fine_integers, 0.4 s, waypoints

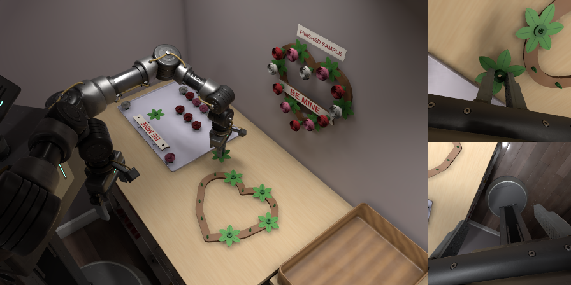R 317 21 418, 0 0 -100, 0 -100 0, 110. L 490 528 74, 0 0 -100, -22 -97 0, 19. Base. Camera 700 -454 1190, -16 67 -72, 98 22 -2
31661,2135,41821,31411,-10,-2,11000,49030,52808,7399,-31200,3514,31,1890,0,0,0

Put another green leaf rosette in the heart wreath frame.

31627,2118,41835,31417,-11,8,11000,51947,37842,7508,-31062,4580,23,0,3,0,0
